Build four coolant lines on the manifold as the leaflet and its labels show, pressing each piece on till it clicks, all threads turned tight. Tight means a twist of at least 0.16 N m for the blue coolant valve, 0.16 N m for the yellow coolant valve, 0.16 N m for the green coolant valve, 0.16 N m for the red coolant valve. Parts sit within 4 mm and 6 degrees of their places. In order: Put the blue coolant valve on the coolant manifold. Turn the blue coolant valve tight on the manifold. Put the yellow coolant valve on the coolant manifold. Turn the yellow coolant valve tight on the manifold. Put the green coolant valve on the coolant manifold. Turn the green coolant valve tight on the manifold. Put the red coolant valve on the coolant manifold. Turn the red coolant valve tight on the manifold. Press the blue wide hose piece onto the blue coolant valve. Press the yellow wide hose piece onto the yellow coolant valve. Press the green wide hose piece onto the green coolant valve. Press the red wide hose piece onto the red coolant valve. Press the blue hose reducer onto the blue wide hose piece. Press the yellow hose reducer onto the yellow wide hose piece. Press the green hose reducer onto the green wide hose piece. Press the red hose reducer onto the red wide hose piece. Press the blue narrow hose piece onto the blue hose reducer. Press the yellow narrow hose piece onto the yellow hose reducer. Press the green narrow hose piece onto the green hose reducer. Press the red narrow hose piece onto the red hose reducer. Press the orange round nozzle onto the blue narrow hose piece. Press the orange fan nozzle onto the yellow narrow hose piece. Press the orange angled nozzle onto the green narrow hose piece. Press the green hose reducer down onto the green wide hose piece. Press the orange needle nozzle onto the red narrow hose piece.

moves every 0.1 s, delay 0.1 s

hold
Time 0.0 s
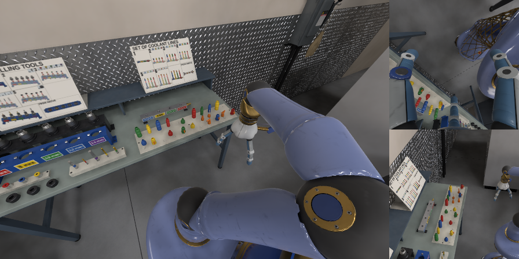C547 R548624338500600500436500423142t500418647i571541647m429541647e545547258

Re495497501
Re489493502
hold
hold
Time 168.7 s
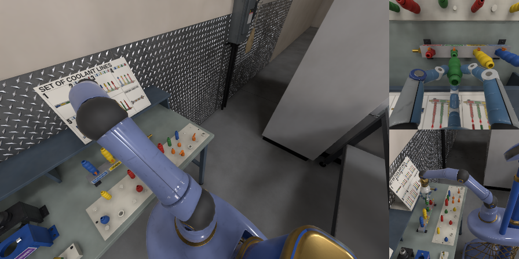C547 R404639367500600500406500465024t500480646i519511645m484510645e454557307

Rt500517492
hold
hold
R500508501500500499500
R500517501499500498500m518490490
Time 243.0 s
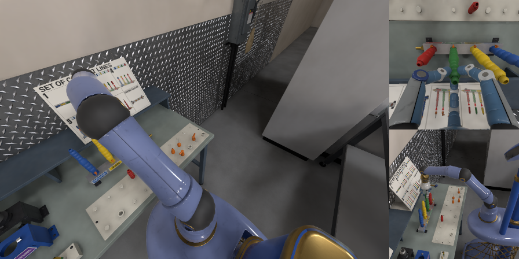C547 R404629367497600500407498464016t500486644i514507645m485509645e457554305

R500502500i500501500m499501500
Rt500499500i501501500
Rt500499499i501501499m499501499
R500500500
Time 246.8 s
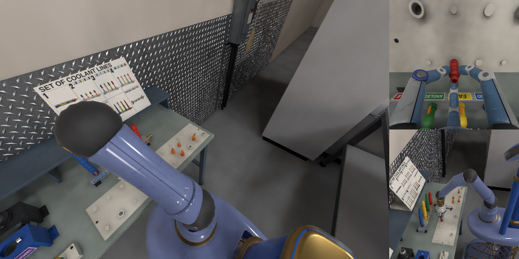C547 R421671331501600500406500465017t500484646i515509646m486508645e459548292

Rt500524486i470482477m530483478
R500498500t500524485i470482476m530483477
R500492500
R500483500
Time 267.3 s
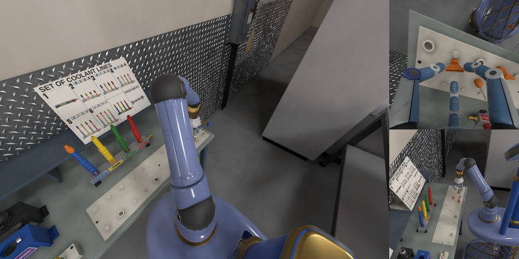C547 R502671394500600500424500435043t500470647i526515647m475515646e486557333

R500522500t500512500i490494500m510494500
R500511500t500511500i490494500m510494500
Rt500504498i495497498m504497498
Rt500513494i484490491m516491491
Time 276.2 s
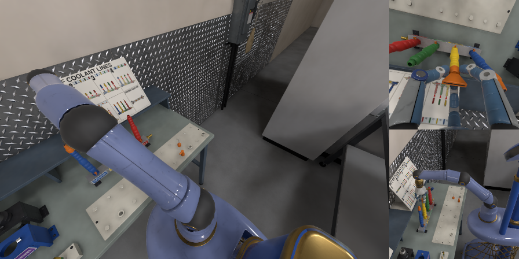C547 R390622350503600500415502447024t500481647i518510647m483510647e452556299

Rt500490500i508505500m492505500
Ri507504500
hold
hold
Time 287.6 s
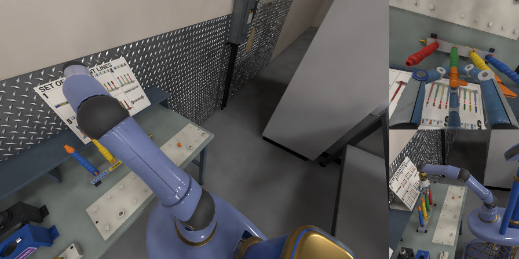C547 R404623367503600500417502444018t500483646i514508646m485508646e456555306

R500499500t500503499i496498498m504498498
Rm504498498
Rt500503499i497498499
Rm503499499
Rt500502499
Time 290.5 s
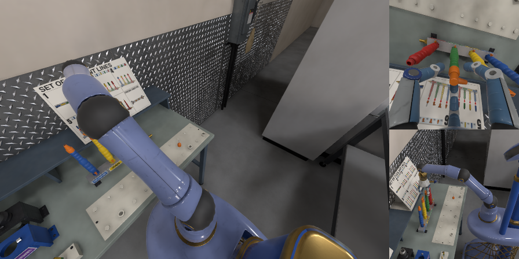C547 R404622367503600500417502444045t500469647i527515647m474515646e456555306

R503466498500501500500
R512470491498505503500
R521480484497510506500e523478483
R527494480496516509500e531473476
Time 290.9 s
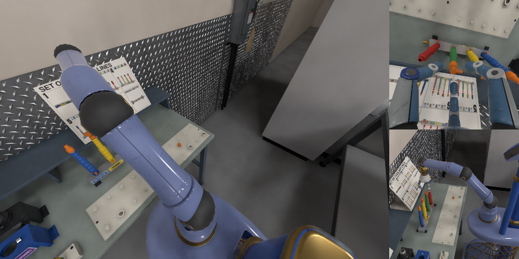C547 R407610365500600498414499449050t500467647i529516647m472516646e459552305

R527507480494521512500
R523520486494523514500
R517529493496524515500
R509535499498524515500
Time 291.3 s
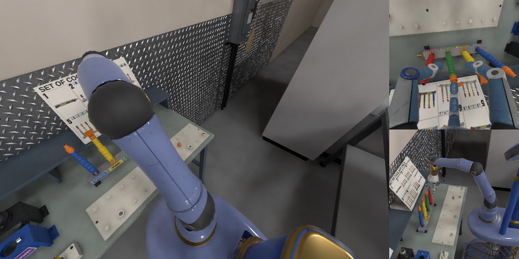C547 R417614358480598494405479477050t500467647i529516647m472516646e473542296

R506537502499523515500
R504538503500524515500
R503537503501524516500
R502536502503523515500
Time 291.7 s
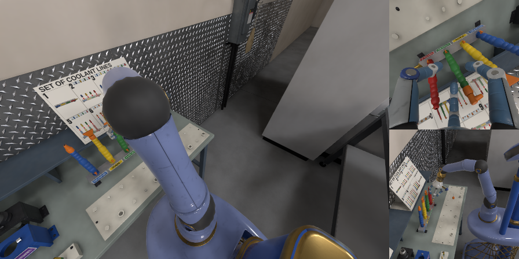C547 R418630359459591503409459510050t500467647i529516647m472516646e482538293

R502536502504522514500
R502529501504518511500
R502521501504513507500
R501511500
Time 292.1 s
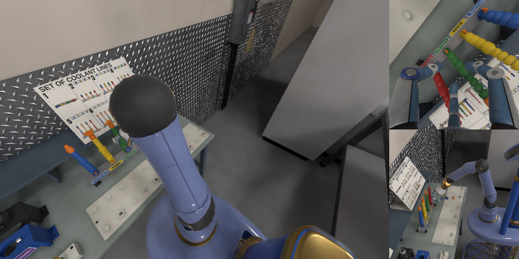C547 R419643360447582521424443532050t500467647i529516647m472516646e484538294

hold
hold
hold
hold
R495500503
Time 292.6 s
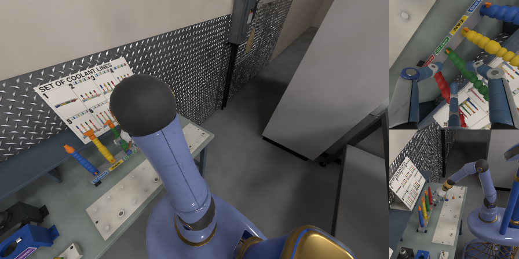C547 R419645360446581524426441533050t500467647i529516647m472516646e484538294

R490500506
R485500508
R483499509
R482498509
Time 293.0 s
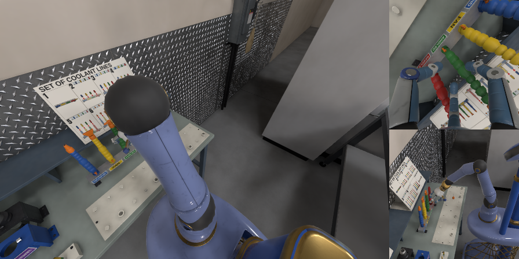C547 R415645362447581523426442533050t500467647i529516647m472516646e481539296

R482499510
R485499509
R488499507t500503500i497498500m502499500
R493499503500501501500t500509500i492496500m507496500
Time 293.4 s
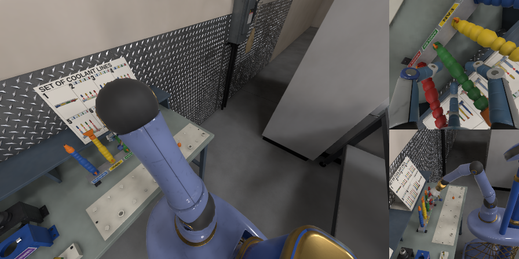C547 R408644366447581523426442533050t500467647i529516647m472516646e476541298

Rt500512500i489494500m510495500
R500499500t500511500i490494500m510495500
Rt500504499i494496498m505497499
Rt500513494i483490491m516490492
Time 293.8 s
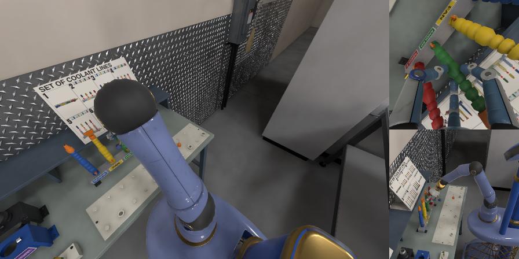C547 R407644367446581524426441534027t500479647i518511647m481511646e475542298

Rt500514493i482490490m517490491
Rt500514494
Rt500514494i482490490m517492491
hold
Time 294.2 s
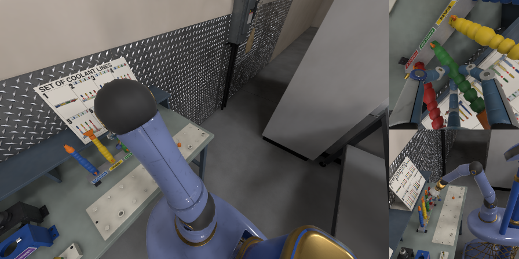C547 R407644367446581524426441534021t500482645i516509646m484509645e475542298

Rt500513494i483490490
Rm516492491
hold
Rt500511495i484490491m515492492
hold
R500500500
R500503500
R500505501
R500508501t500512495i483490491m516492492
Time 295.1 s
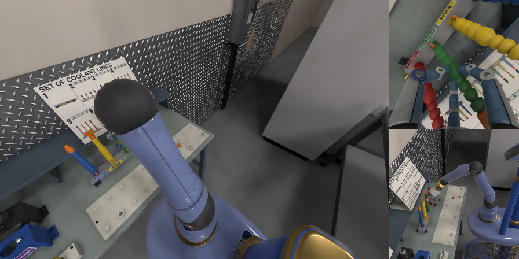C547 R407644367446581524426441534021t500482645i516510646m484509645e475542299

R500510500t500513494i480488489m519490490
R500512500t500514493i478485486m521487487
R499513500t500514493i477484486
R498513501t500513493i477484486
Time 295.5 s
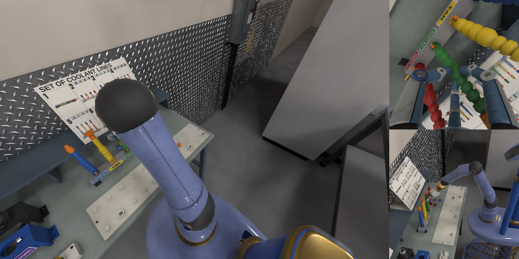C547 R407645367445580524427440533021t500485644i517512646m484512645e474542300

hold
hold
Rt500513493i475482484m522483486
R498511502t500514492i474481483m523483485
R499507501
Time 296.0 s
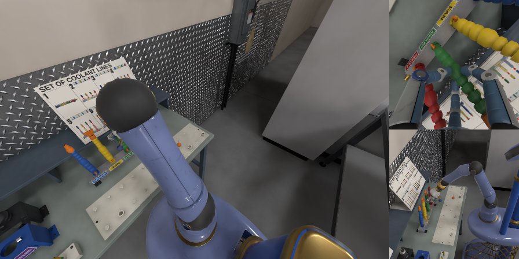C547 R407646367445580524427440533021t500486643i517514646m484513645e474542300

R500503500t500511495i480485489m518487490
R500501500t500504498i493495497m507496497
R500500500t500500499i500501500m500501500
Rt500499499i501501500m499501500
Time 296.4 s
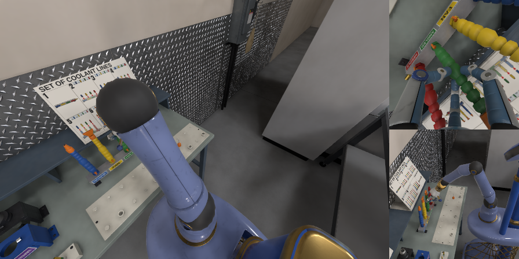C547 R407645366446580524427440533021t500485644i517513646m484512645e475542299

Rt500499500i501501500m499501500
Rt500498500i501501500m498501500
Rt500492501i505503500m495503500
Rt500486502i511504500m488505501
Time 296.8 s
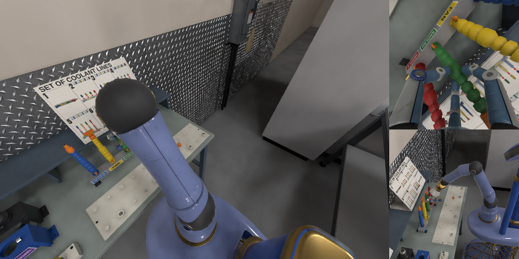C547 R407645366446581524427441534027t500483644i519515646m482514645e475542299

R501500499t500487502i509502500m490503501
R507500496t500491502m494501501
R514500493
R522500490
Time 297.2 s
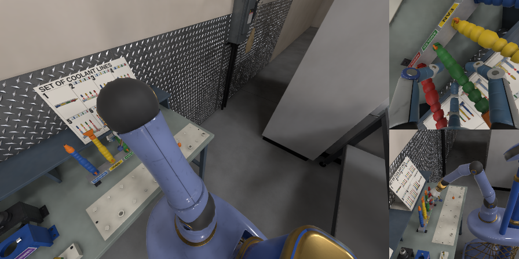C547 R409645365446581524427441534049t500469646i528517646m472517646e476542299

R527500488t500499500m500499500
R526500489500500500500
R520500491
R510501495
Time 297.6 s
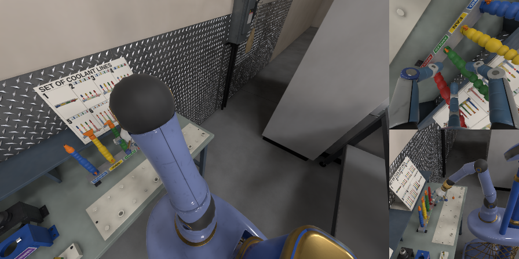C547 R419645361446580524427441533050t500467646i529517646m472517646e483538296

hold
R500501500
hold
R501500500t500502500i498499500m502499500
R502500502501498499500t500505500i496497500m504498500
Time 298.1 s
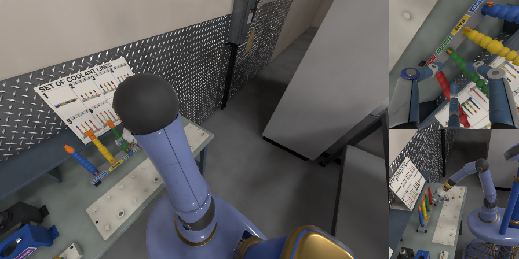C547 R421645360446581524427441534050t500467646i529517646m472517646e485538295

R505501505502495497500m504498500
R509503509502490494500t500501500i499499500m501499500
R515505513503486492500t500506499i493496498m507495498e490504507
R524507517504482489500t500501500i499499500m501499500
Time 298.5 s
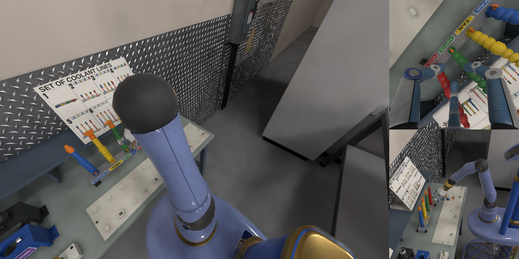C547 R423646362448582522422443527042t500472646i525515646m475515646e484538296

R531509519504480487500t500505498i494497498m506497498
R538510520502481485500t500498501i501501501m498501501
R541510519501483485500t500498501
R543509517501484485500
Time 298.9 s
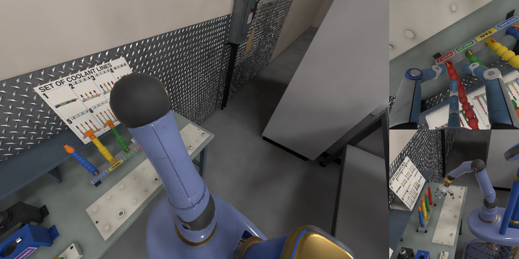C547 R435650369458590513409457501033t500475645i521512645m479512645e480541301

R543508516500486485500
R544506515499488486500i501500500
R544505514499489486500
R545504513499489486500
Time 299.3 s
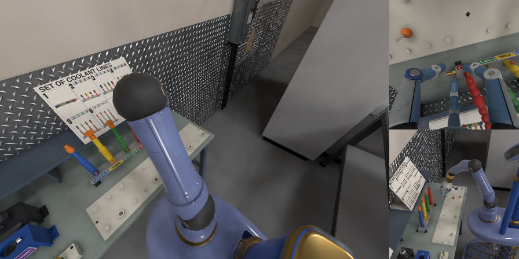C547 R454653376475597506405476482038t500473647i523514646m476513646e478543307

R543503513499490486500e492508511
R540502511498492488500
R534501509498494490500
R525500506499496492500
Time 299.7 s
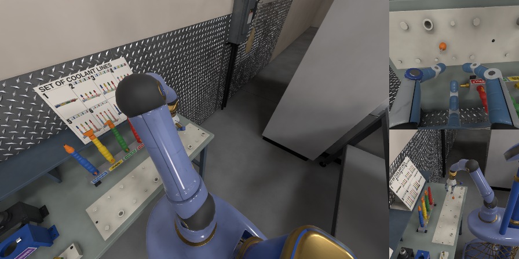C547 R472654381492600501405493468039t500473647i524514646m476513646e477546312

R515500504500498495500
R506500502500499497500
hold
R500500500
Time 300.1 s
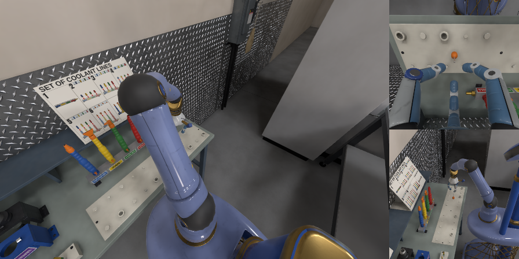C547 R480654383500600500407500464039t500473647i524514646m476513646e476547314

hold
hold
hold
R499508500
R498518499500500501500
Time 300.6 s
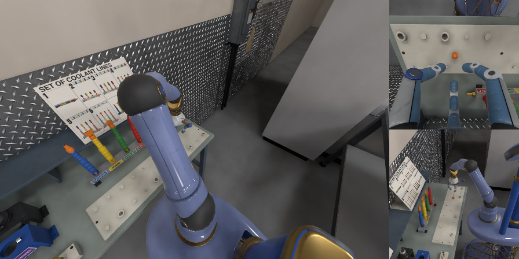C547 R480654382501600500407501464039t500473647i524514646m476513646e476548314

R498530499
R499540499t500503500i498499500m502499500
R499545500t500503499i496498499m504498499e489519522
R499542500t500511496i487493495m513493495e490519521
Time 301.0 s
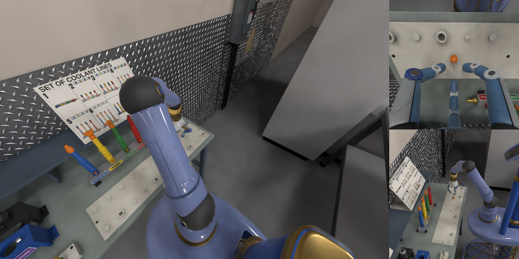C547 R479666382500600500407500464038t500473647i523513646m477513647e474552320

R500532500t500504500i497498500m503498500
R501522499t500507501i496497501m505497501
R501511500t500500502i501500503m500500503
Rt500503501i498499501m502499501
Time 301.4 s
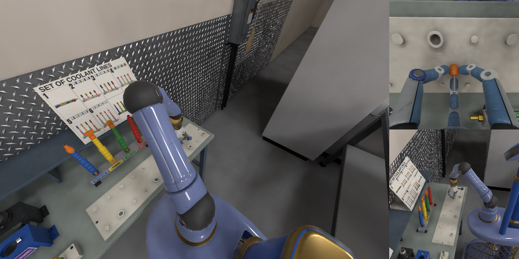C547 R479680382500600500407500464023t500481646i517510645m483510646e471558327

Rt500501499i498499499m502499499
Rt500513494i485492491m515491491
Rt500522488i474485482m527485481
Rt500525485i470483478m530483477
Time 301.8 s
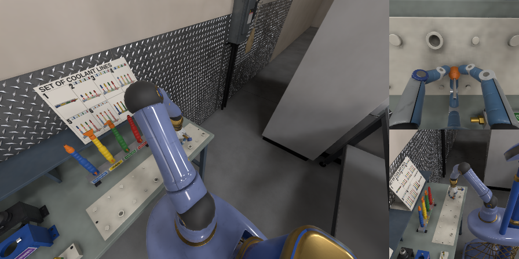C547 R479681382500600500407500464018t500483646i515509646m485508646e471559328

Ri470483477m530483476
Ri471483478m530483477
R500499500
R500492500
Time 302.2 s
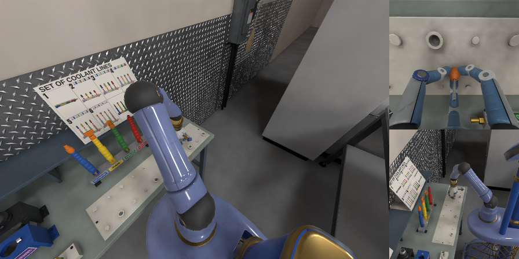C547 R479681382500600500407500464016t500485645i514509645m486508645e471559328

R500482500
R500466500
R499453499
R491445500e504480471
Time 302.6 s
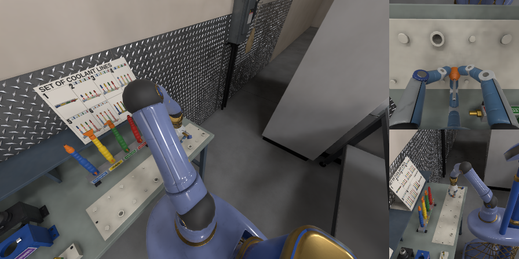C547 R479674382500600500407500464016t500485645i514509645m486508645e472555323

R480442501
R465446502
R456453502
R450457503
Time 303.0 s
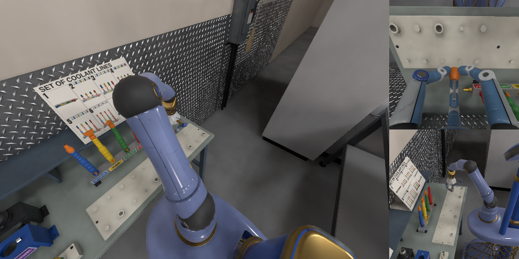C547 R471651383499600501407500464016t500485645i514509645m486508645e474547312

R447458503
R446458503
R446458503e482508499
R446458503
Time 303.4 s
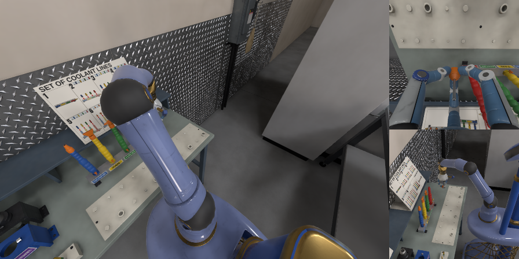C547 R450633384500600501407500464016t500485645i514509645m486508645e470547308

R446459502
R450462502
R455466502
R466475502
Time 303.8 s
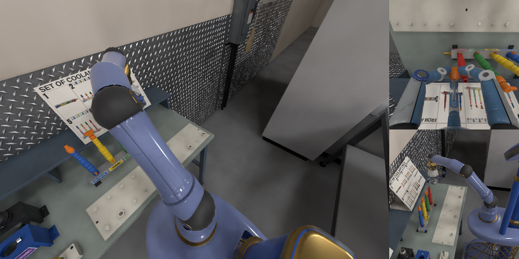C547 R429616384500600501407500464016t500485645i514509645m486508645e462553310

R478484501
R490492501i472482479m530484477
R496498500
R499500500
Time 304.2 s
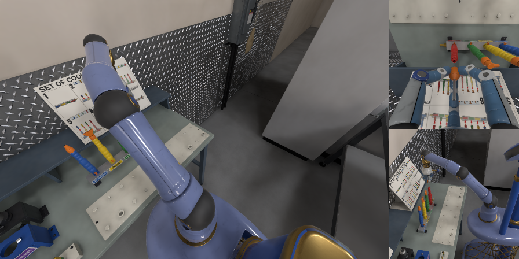C547 R418608385500600500407500464016t500485645i514509645m486508645e459558315

hold
hold
hold
hold
R501508500
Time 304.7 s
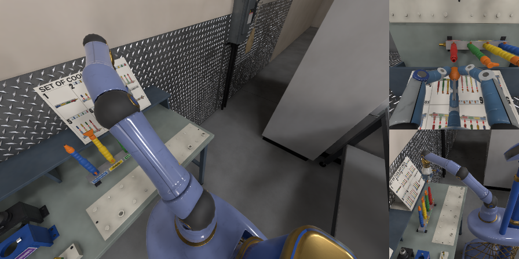C547 R418608385499600500407500464016t500485645i514508645m486508645e459558315

R501517500
R501526500
R500530500
R500525500
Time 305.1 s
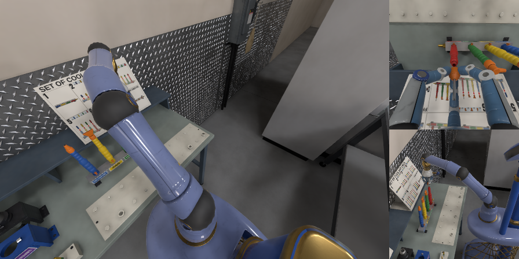C547 R418616385499600500407499464016t500485645i514508645m486508645e458557314

R500517500
R501512500
R500512500
R499515500t500524485i471482478m530484477e495504497
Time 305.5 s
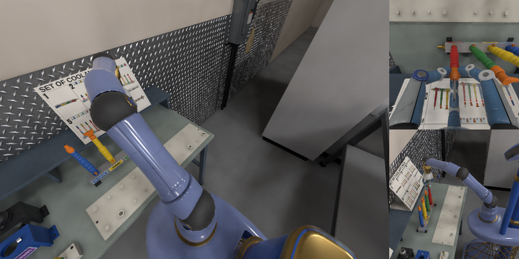C547 R418623385499600500407499464015t500485645i514508645m487508645e457558314

R499516500i470481477m531483476
R499512500t500525485i469482476m531482476
hold
hold
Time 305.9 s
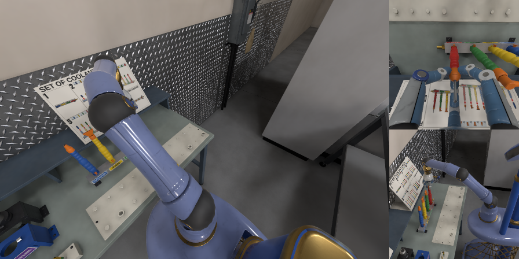C547 R418624385499600501407499464015t500486645i515508645m487509644e456558313

R499508501
R499505501
R499503501
R500502501
R500502500
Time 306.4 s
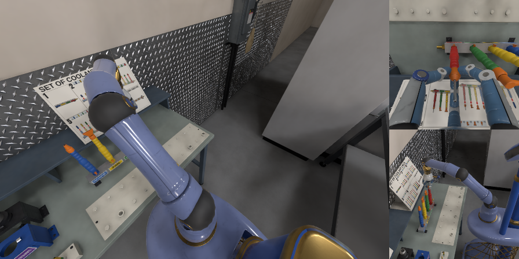C547 R418624385499600500407499464015t500485645i514508645m487508645e456558313

R500501500
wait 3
Rt500520489i474485483m526485482
Rt500514493i481489489m519489488
R500499500t500509496i487492494m513492493
R500498501t500507497i490494495m510494495
R500498501t500505498i493496497m507496497
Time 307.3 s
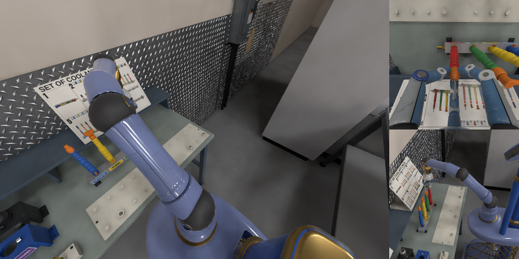C547 R418623385499600500407500464017t500484645i515508645m486508645e457558313

R500497500t500504498i494497497m506497497
Rt500503499i495498498m505498498
R500497500i496498498m504498498
Rt500502499i497498499m503498499
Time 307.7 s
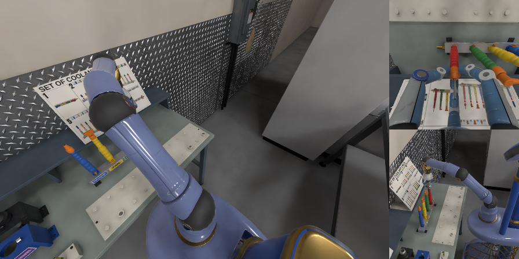C547 R419623385500600500407500464018t500483646i516509646m485509646e457558313

Ri497499499
Ri498499499m502499499
Rt500502499
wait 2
Rt500501499i499499499m501499499
R500498500t500501500i500500501m500500501
Rt500499500i501501500m499501500
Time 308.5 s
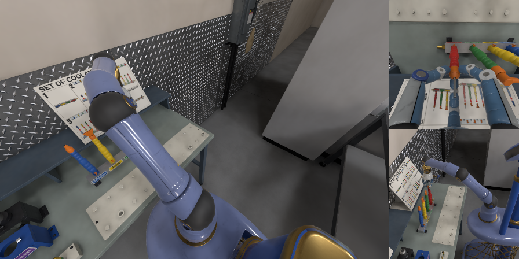C547 R418623385499600500407500464020t500483646i517509646m485509646e457558313

Rt500498500i501501500m498501500
Rt500497500i502501500
Rt500497500i503502500m497502500
Rt500492500i506504500m493504500
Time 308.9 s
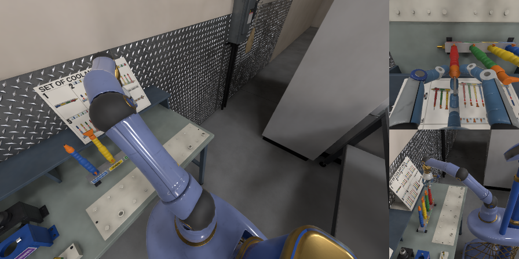C547 R418622385499600500407500464025t500480646i519510647m483510647e457558313

hold
hold
hold
hold
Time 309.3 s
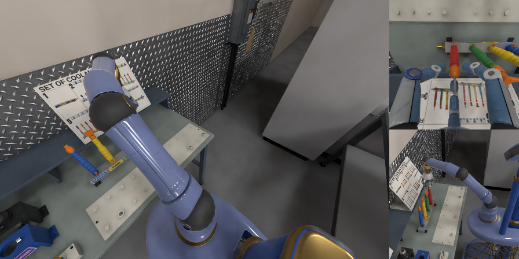C547 R418622385499600500407500464039t500473646i524514647m477514647e457558313

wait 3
R500496500
R501490500
R501478500
R500465500
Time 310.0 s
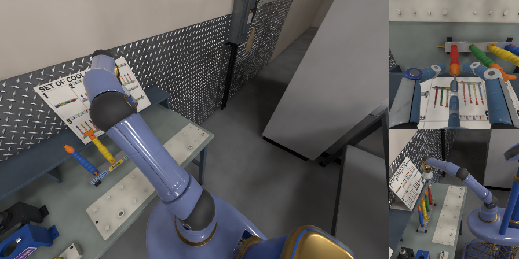C547 R419619385499600500407500464039t500473646i524514647m477514647e457558313

R505458495
R516458487
R530468479t500494500i505503500m495503500
R543484475t500489500i510505500m490505500
